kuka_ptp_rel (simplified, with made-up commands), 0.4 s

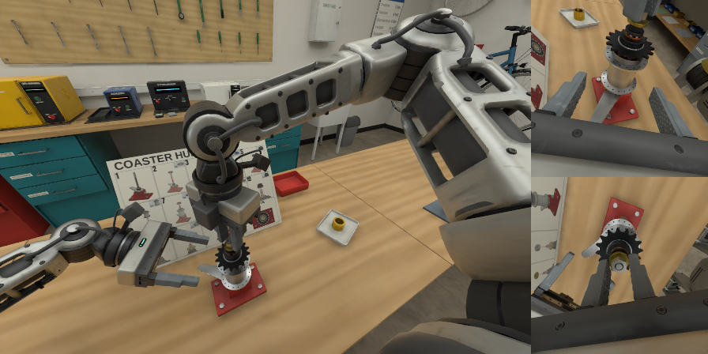R joints 121 29 -110 120 -67 74 142, 337 -77 192, 0 0 -100, -86 -52 0, 24. L joints 63 38 -79 95 -44 59 -81, 372 -11 124, -37 -85 -37, -92 40 0, 80. Torso joints 433. Base. Camera 119 -40 475, 74 -38 -56, -45 -89 0

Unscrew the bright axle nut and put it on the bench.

R: PTP_REL {A1 -0.06, A2 0.03, A3 0.06, A4 0.02, A5 -0.03, A6 0.05, A7 -0.21}
R: GRIP(0.4)
